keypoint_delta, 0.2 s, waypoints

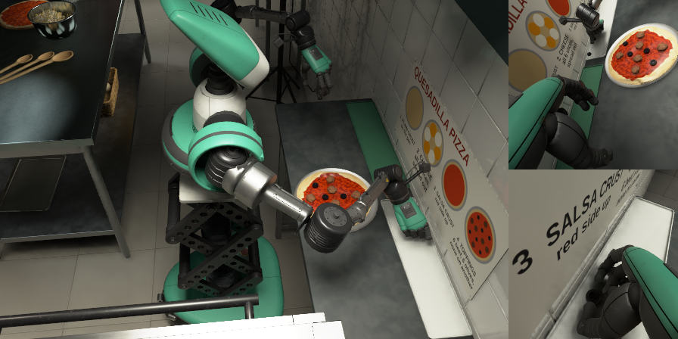R 505 1151 817, 44 89 13, 25 2 -97, 17, tips 17 24 106, 17 69 108, 6 44 74, -10 40 66, -22 39 59. L 190 926 1227, 1 100 1, -66 0 76, 62, tips 15 -8 124, 24 -85 125, 6 -86 125, -9 -40 66, -21 -39 59. Base. Camera 1162, 0 73 68, 100 1 0

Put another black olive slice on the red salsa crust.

R502504501495501504497501495t500500500i500500500m500500499r500500500l501500499 L500500500503500497497500504t500500500i500500500r500500500l501500500 B500500500
